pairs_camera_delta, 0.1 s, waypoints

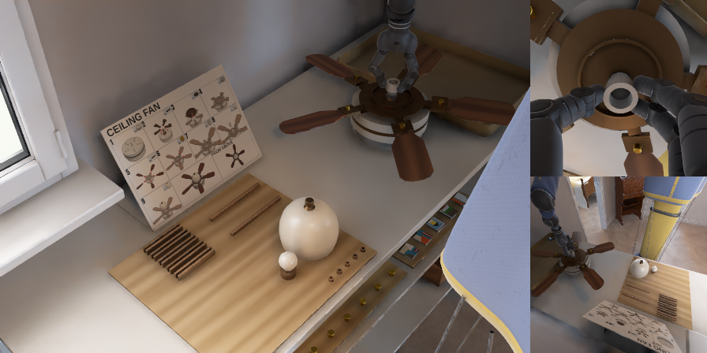R 379 -280 1839, 3 76 65, 97 14 -21, 30, tips 0 -27 176, 15 26 178, -15 25 178. Base. Camera 1996, -3 -75 -66

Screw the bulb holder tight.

position x=+1 y=-1 z=+1 rotation rx=+1.1 ry=+36.1 rz=+31.6 grip=-15 thumb thumb_x=+0 thumb_y=+8 thumb_z=-2 index index_x=+0 index_y=-5 index_z=-2 middle middle_x=+0 middle_y=-5 middle_z=-1 | base forward=+0 left=+0 turn_left=+0.0
